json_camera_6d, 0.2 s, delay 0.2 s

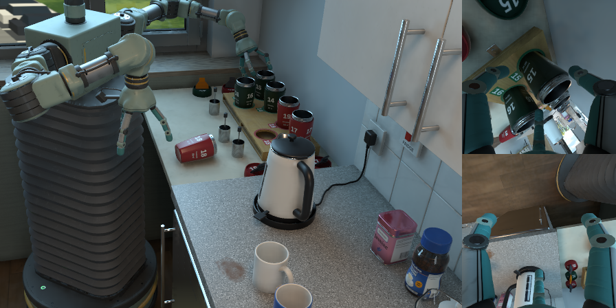R -247 -46 1428, -7 86 51, 40 -45 80, 142, tips 0 -82 147, 71 41 147, -71 41 147. L 108 -342 2252, 40 91 5, 89 -40 20, 108, tips 0 62 147, 53 -31 147, -54 -31 147. Base. Camera 1827, 6 -86 -51
{"right": {"position": [-0.247, -0.046, 1.428], "rotation": [-0.915, -0.256, 0.313, 0.399, -0.445, 0.802], "gripper": 0.142, "thumb": [0.000, -0.082, 0.147], "index": [0.071, 0.041, 0.147], "middle": [-0.071, 0.041, 0.147]}, "left": {"position": [0.108, -0.342, 2.252], "rotation": [-0.204, 0.034, 0.978, 0.893, -0.404, 0.200], "gripper": 0.108, "thumb": [0.000, 0.062, 0.147], "index": [0.053, -0.031, 0.147], "middle": [-0.054, -0.031, 0.147]}, "base": [0.000, 0.000, 0.000]}

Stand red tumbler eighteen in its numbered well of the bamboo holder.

{"right": {"position": [-0.247, -0.046, 1.428], "rotation": [-0.915, -0.255, 0.314, 0.399, -0.446, 0.801], "gripper": 0.142, "thumb": [0.000, -0.082, 0.147], "index": [0.071, 0.041, 0.147], "middle": [-0.071, 0.041, 0.147]}, "left": {"position": [0.072, -0.359, 2.176], "rotation": [-0.336, 0.033, 0.941, 0.885, -0.331, 0.327], "gripper": 0.108, "thumb": [0.000, 0.062, 0.147], "index": [0.054, -0.031, 0.147], "middle": [-0.055, -0.031, 0.147]}, "base": [0.000, 0.000, 0.000]}
